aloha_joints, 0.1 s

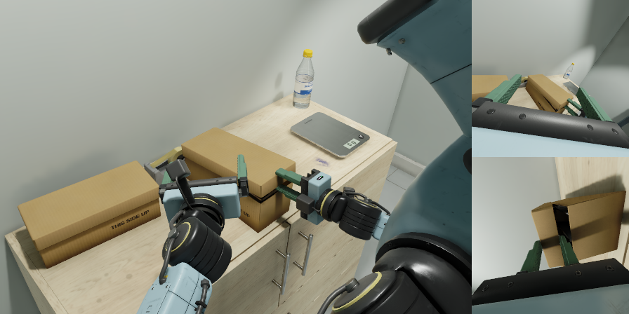R joints -5 15 -41 126 -52 -54 -36, 425 -97 144, 99 2 -13, -13 0 -99, 35. L joints 27 69 -33 144 28 -26 -126, 410 145 328, 72 -69 -11, -67 -72 15, 110. Torso joints 362. Camera -23 504 782, 56 -56 -61, -69 -72 2
[0.469, 1.211, -0.579, 2.508, 0.497, -0.454, -2.193, 1.00, -0.080, 0.257, -0.714, 2.206, -0.901, -0.934, -0.632, 0.32, 0.362]

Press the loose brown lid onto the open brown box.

[0.468, 1.212, -0.578, 2.508, 0.496, -0.453, -2.192, 1.00, -0.122, 0.260, -0.709, 2.157, -1.023, -0.855, -0.522, 0.25, 0.362]
